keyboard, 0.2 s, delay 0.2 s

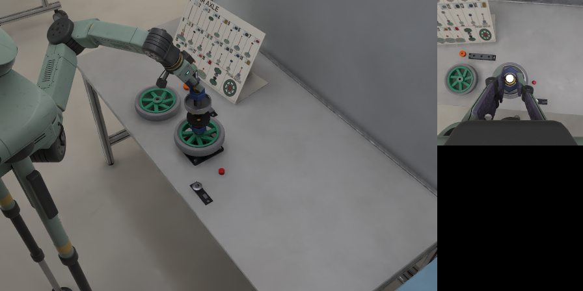R -76 1028 1174, 39 87 32, 63 0 -78, 21. Base. Camera 1334, 0 75 66, 100 0 0

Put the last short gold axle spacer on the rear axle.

> z12
